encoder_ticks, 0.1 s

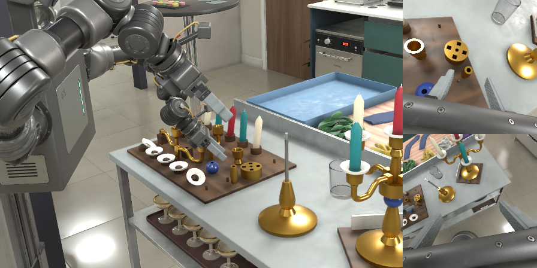R joints 146 54 -105 121 -69 18 144, 497 -277 525, 55 30 -78, 39 -92 -8, 110. L joints 79 68 -113 130 -26 -55 -52, 486 355 123, 68 -2 -73, 9 -99 10, 61. Torso joints 920. Camera 542 -1300 889, -6 92 -39, 100 4 -7
3711,2668,854,3428,1264,2254,3687,110,2952,2818,758,3530,1756,1423,1460,61,920

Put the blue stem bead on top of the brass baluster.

3710,2667,853,3427,1264,2253,3686,110,3002,2803,726,3548,1549,1383,1719,61,920
